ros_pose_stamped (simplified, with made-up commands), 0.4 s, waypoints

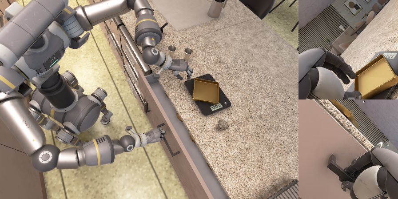R 768 42 841, 35 43 -83, 53 64 56, 0, tips 12 40 101, 20 50 106, 5 48 106, -9 36 47, -18 35 42. L 752 269 1053, 40 20 -89, -80 -40 -45, 20, tips 13 -23 104, 20 -56 105, 5 -55 105, -9 -34 56, -18 -33 50. Camera 822 -249 1705, -21 44 -87, 87 49 4
right_pose: {position: {x: 0.7684, y: 0.0416, z: 0.8413}, orientation: {x: 0.322, y: 0.901, z: 0.275, w: 0.098}}
right_gripper: {position: 0.0000}
right_thumb: {thumb_x: 0.0119, thumb_y: 0.0401, thumb_z: 0.1009}
right_index: {index_x: 0.0195, index_y: 0.0496, index_z: 0.1062}
right_middle: {middle_x: 0.0051, middle_y: 0.0477, middle_z: 0.1059}
right_ring: {ring_x: -0.0089, ring_y: 0.0358, ring_z: 0.0467}
right_little: {little_x: -0.0184, little_y: 0.0350, little_z: 0.0424}
left_pose: {position: {x: 0.7524, y: 0.2693, z: 1.0534}, orientation: {x: -0.828, y: 0.512, z: -0.121, w: 0.197}}
left_gripper: {position: 0.0199}
left_thumb: {thumb_x: 0.0131, thumb_y: -0.0230, thumb_z: 0.1045}
left_index: {index_x: 0.0199, index_y: -0.0556, index_z: 0.1054}
left_middle: {middle_x: 0.0053, middle_y: -0.0555, middle_z: 0.1051}
left_ring: {ring_x: -0.0086, ring_y: -0.0339, ring_z: 0.0556}
left_little: {little_x: -0.0182, little_y: -0.0330, little_z: 0.0502}

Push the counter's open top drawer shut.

right_pose: {position: {x: 0.8095, y: 0.0987, z: 0.8462}, orientation: {x: 0.322, y: 0.900, z: 0.277, w: 0.101}}
right_thumb: {thumb_x: 0.0160, thumb_y: 0.0671, thumb_z: 0.0822}
right_index: {index_x: 0.0171, index_y: 0.0349, index_z: 0.1009}
right_middle: {middle_x: 0.0047, middle_y: 0.0404, middle_z: 0.1025}
right_ring: {ring_x: -0.0082, ring_y: 0.0351, ring_z: 0.0473}
right_little: {little_x: -0.0178, little_y: 0.0341, little_z: 0.0432}
left_pose: {position: {x: 0.7521, y: 0.2692, z: 1.0533}, orientation: {x: -0.830, y: 0.507, z: -0.120, w: 0.199}}
left_gripper: {position: 0.0214}
left_thumb: {thumb_x: 0.0132, thumb_y: -0.0225, thumb_z: 0.1047}
left_index: {index_x: 0.0204, index_y: -0.0556, index_z: 0.1054}
left_middle: {middle_x: 0.0057, middle_y: -0.0558, middle_z: 0.1057}
left_little: {little_x: -0.0174, little_y: -0.0332, little_z: 0.0494}
